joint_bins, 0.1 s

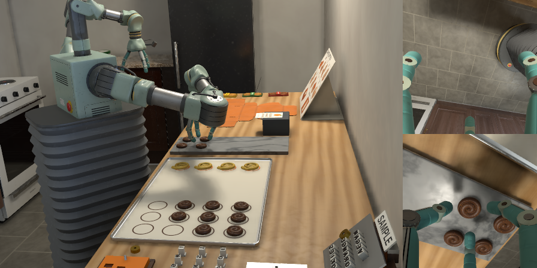R joints 66 51 -65 130 -146 131 76, 377 -227 62, -1 0 -100, -67 74 0, 57, tips 0 -37 147, 32 18 146, -31 18 147. L joints -23 133 12 95 -75 85 -102, 441 442 246, 0 0 -100, 0 -100 0, 142, tips 0 82 147, 71 -41 147, -71 -41 147. Torso joints 366. Base. Camera -541 -1781 651, 49 82 -31, 85 -53 -7

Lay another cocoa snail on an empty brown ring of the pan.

125 128 127 127 126 125 128 102 128 128 128 128 128 128 128 128 128 128 128 128 128 128 128 128 255 128 128 128 128 128 128 128 128 128 128 128 128 128
